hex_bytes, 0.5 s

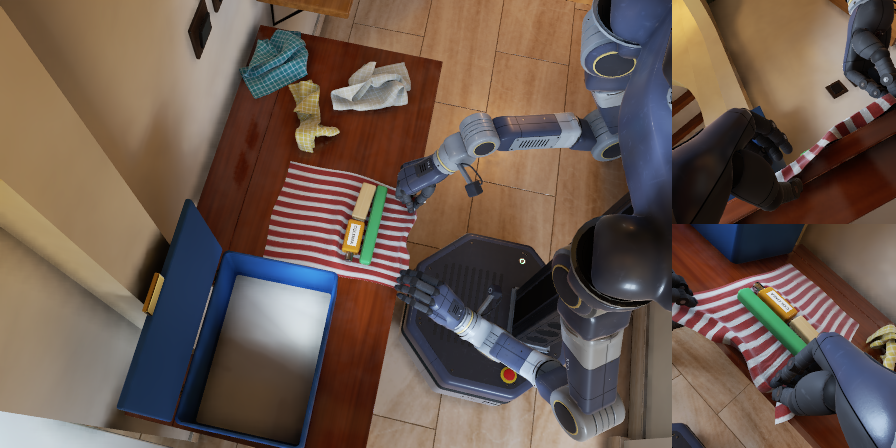R 196 1213 534, 2 98 -17, -99 0 -12, 0, tips 14 42 125, 22 52 126, 2 48 125, -12 47 121, -27 49 110. L 175 1231 364, -85 26 46, 23 97 -12, 30, tips 15 -23 125, 21 -68 125, 4 -67 125, -12 -66 122, -28 -68 109. Base. Camera 1233, 2 93 37, 100 -2 0

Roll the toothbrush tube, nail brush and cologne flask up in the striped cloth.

800800800800800800FFF800800800800800800800800800800800800800800800800800800800800800DCA7F57A280180084F80180085C8018008797F47FD865800800800800
